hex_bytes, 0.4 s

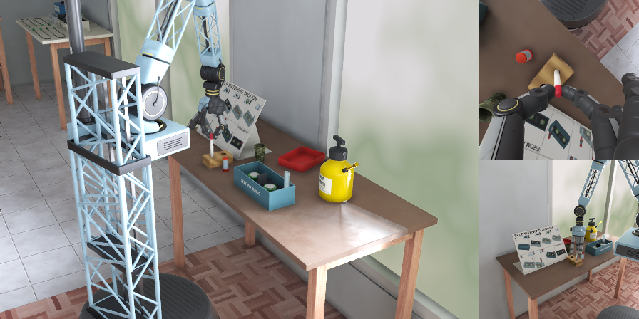R -123 928 2337, -4 100 2, -92 -5 38, 7, tips 0 -18 175, 30 106 171, 0 13 178, -30 106 171. Base. Camera 1855, 0 41 91, 100 0 0

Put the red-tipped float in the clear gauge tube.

83B7B95CB800800800FFF8008008008007E08128008008008007C3824800800800
